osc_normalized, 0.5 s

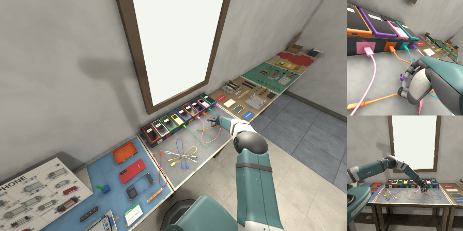R 605 488 19, -9 15 -99, 89 46 -1, 2, tips 17 34 106, 19 57 108, 6 45 62. Base. Head 52 50. Camera -13 234 825, 40 51 -77, 79 -62 0

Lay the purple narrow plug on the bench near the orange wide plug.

[0.009, -0.039, 0.045, 0.354, 0.103, -0.421, 1.00, 0.000, 0.000, 0.000, 0.000, 0.000, 0.000, 0.000, 0.000, 0.000, 0.000, 0.000, 0.000, 0.000, 0.000]
